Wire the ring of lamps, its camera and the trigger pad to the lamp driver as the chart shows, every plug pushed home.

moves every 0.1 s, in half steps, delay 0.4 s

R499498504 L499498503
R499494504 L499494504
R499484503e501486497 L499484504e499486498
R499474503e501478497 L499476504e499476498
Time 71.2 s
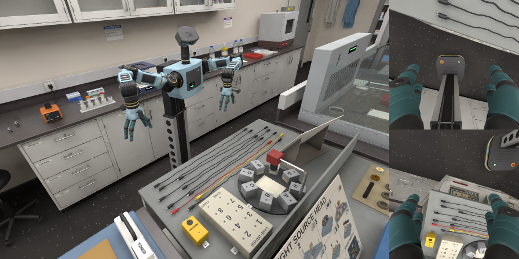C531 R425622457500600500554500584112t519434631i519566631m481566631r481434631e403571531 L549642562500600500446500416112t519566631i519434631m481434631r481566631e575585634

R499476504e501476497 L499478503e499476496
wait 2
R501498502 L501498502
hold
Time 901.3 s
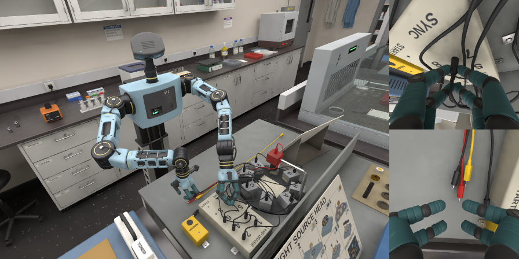C531 R481677401500600501571500430022t519481609i519519609m481519609r481481609e405617406 L528668384501578437599507510006t518511629i519488630m481496632r481505632e529602492

hold
hold
L499496504t500479488i500534477m500535472r500465472
L499498504t500492496i500518490m500515488r500484488
Lt500508501i500495499m500489498r500510498
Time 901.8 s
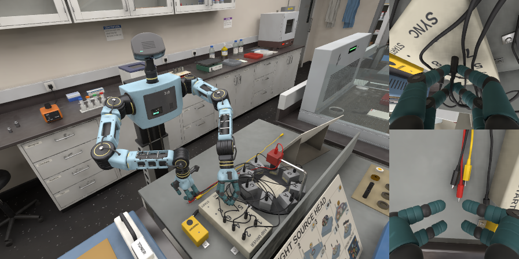C531 R481677401500600501571500430022t519481609i519519609m481519609r481481609e404617406 L528668384501578437599507510006t519511629i519488631m481496632r481505632e529601493

Lt500514502i500487501m500479500r500520500
Lt500514502i500485501r500519501
Lt500509501m500487501
L499500509t500502500i500495500
L499498515i500499500
L499496523i500501500
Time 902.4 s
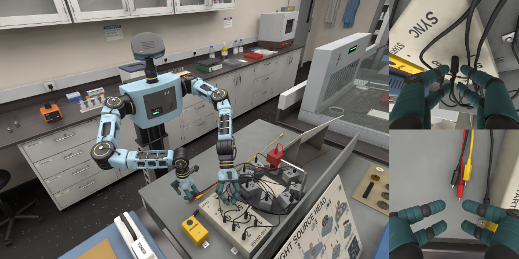C531 R481677401500600501571500430022t519481609i519519609m481519609r481481609e404617406 L528668384501577437599507510023t519521631i519482631m481484631r481516631e529601493

L500496530e519482513
Re504496499 L501496540e525472519
L499490547
L499484553
L499476553
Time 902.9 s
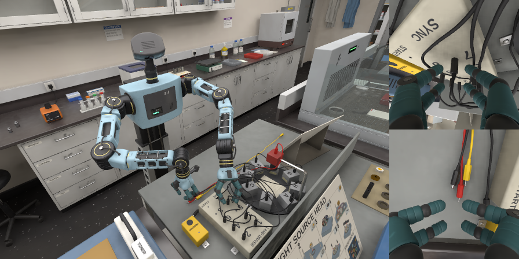C531 R481677401500600501571500430022t519481609i519519609m481519609r481481609e404617406 L528668387501577437599507510034t519525631i519475631m481475631r481525631e531600494

L498460549
L498444545
L498428539
L498424532
L499444522e510470522
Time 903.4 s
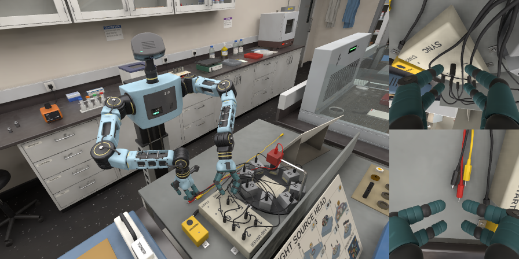C531 R481677401500600501571500430022t519481609i519519609m481519609r481481609e404617406 L528664397501577436599507510034t519525631i519475631m481475631r481525631e538592500

L499472511e503486509
Le497494499
hold
hold
R499498509498516501500 L479490532499502498500t500495500i500505500m500505500r500495500
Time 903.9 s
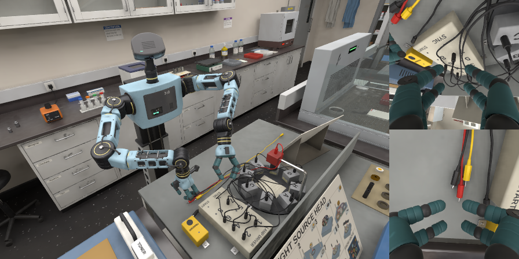C531 R481677401500600501571500430022t519481609i519519609m481519609r481481609e405617406 L527651404501577436599507510034t519525631i519475631m481475631r481525631e543582509

R499498517498532501500 L460482562499504498500t500493498i500510497m500510497r500489497
R501498521498542501500 L448478583501506496500t500496500i500504500m500504500r500496500
R501498521500542500500 L445478588501506496500t500492498i500512497m500512497r500487496
R501498515500530500500 L445478586501506496500t500501501i500498501m500498501r500501501
L444480584501506497500t500502501i500497501r500503501e510472543
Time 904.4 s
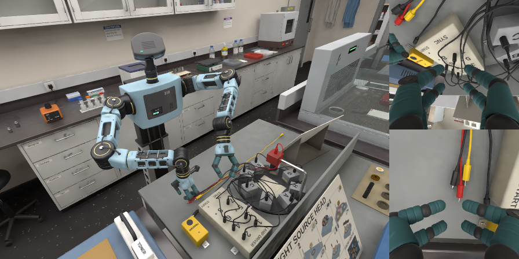C531 R481677402500600500567500426022t519481609i519519609m481519609r481481609e405617406 L526650406501577437599506510029t519523631i519477631m481477631r481523631e543580510

L444480584501508497500m500495502
L442480585503508497500
L443478587503508495500
L447480581
L464486556501504497500
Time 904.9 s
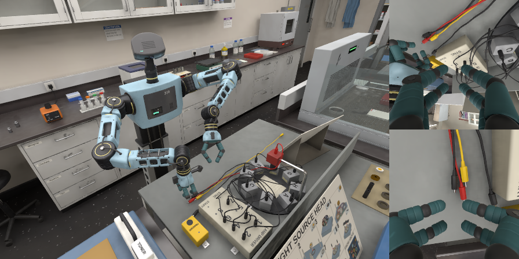C531 R481677405500600500548500412022t519481609i519519609m481519609r481481609e405618407 L513644425501577436600503505022t519520631i519482630m481482630r481518631e547573521

L482494527
hold
R500500500
hold
hold
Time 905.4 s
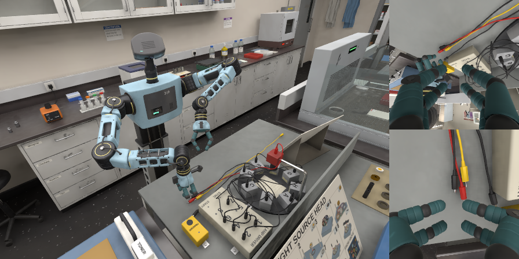C531 R481677405500600500548500412022t519481609i519519609m481519609r481481609e405618407 L502640441500577437600500501024t519520631i519480631m481480631r481520631e548569529

hold
hold
R497498503
hold
hold
hold
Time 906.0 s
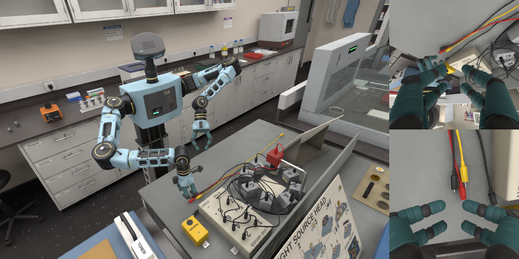C531 R481677405500600500548500412022t519481609i519519609m481519609r481481609e405618407 L502640441500578437600500500024t519520631i519480631m481480631r481520631e548569530

R508520510
R516542516499498498500
R518552517
R514546516
R506536513
R501528510
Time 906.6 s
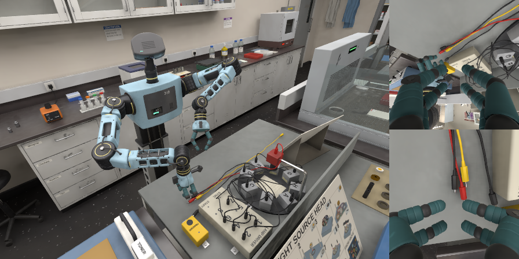C531 R481678405500600500548500412022t519481609i519519609m481519609r481481609e405618407 L502640441500578437600500500024t519520631i519480631m481480631r481520631e548569530

R497520510
R494514513
R492506515
R491504516
R492502513
